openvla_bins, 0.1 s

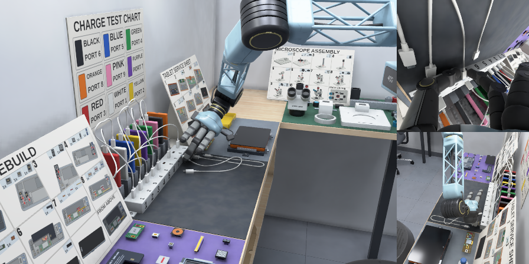R -36 82 1297, -53 81 -27, 7 -27 -96, 13, tips 0 -17 176, 30 122 159, 0 19 178, -30 124 157. Base. Camera 574, 1 -93 -36

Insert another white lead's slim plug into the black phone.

128 128 128 128 128 128 16 128 131 128 128 127 129 128 125 128 128 128 128 128 128 128
